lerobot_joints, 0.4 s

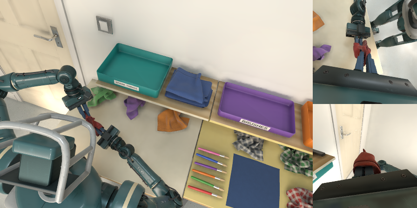R joints 27 27 -59 116 -94 10 -68, 376 109 217, 28 95 13, -88 30 -37, 4. L joints 113 47 -89 112 127 -87 -51, 356 118 331, -17 -30 -94, -88 48 0, 8. Torso joints 325. Base. Camera -83 -305 1167, 59 14 -80, 33 -94 7
{"right_j1.pos": 27.0, "right_j2.pos": 26.9, "right_j3.pos": -59.2, "right_j4.pos": 115.9, "right_j5.pos": -94.2, "right_j6.pos": 10.2, "right_j7.pos": -68.1, "right_grip.pos": 3, "left_j1.pos": 112.8, "left_j2.pos": 47.3, "left_j3.pos": -89.4, "left_j4.pos": 112.1, "left_j5.pos": 126.8, "left_j6.pos": -87.5, "left_j7.pos": -51.1, "left_grip.pos": 8, "t1.pos": 325.3, "forward.pos": 0.0, "left.pos": 0.0, "turn_left.pos": 0.0}

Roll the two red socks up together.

{"right_j1.pos": 25.2, "right_j2.pos": 26.0, "right_j3.pos": -57.6, "right_j4.pos": 115.9, "right_j5.pos": -93.0, "right_j6.pos": 11.0, "right_j7.pos": -86.2, "right_grip.pos": 0, "left_j1.pos": 112.6, "left_j2.pos": 47.1, "left_j3.pos": -89.8, "left_j4.pos": 112.3, "left_j5.pos": 126.2, "left_j6.pos": -87.2, "left_j7.pos": -50.3, "left_grip.pos": 7, "t1.pos": 324.9, "forward.pos": 0.0, "left.pos": -0.1, "turn_left.pos": 0.0}
